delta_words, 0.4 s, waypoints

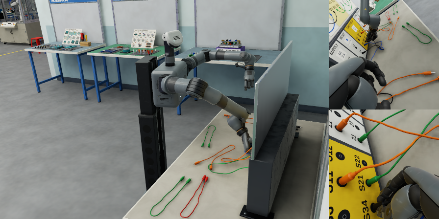R 475 860 1407, 89 28 -36, -45 70 -55, 0, tips 15 37 123, 24 58 126, 6 44 122, -14 43 57. L 538 730 2026, 0 100 0, 17 0 98, 14, tips 17 -25 108, 26 -68 109, 6 -44 75, -13 -40 67. Base. Camera 921, -2 39 92, 100 6 0

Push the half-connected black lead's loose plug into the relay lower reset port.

R right 10 near 7 tipaway 0t506529486i498479492m500491494r500500500 L right 3 down 1 near 2 tipaway 0 open 1t500500500m500500500r500500499 B500500500
